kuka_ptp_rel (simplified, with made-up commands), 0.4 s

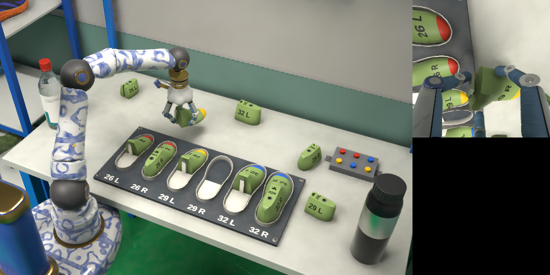R joints -24 29 -58 88 29 75 -3, 522 -130 103, 7 2 -100, 82 -56 4, 57, tips 0 -29 144, 37 15 146, -38 16 146. Torso joints 506. Base. Camera -652 -771 1156, 69 32 -65, 42 -91 1

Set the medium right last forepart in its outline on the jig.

PTP_REL {A1 11.32, A2 -5.54, A3 1.90, A4 5.25, A5 -4.84, A6 -1.83, A7 -24.75}
GRIP(42.3)
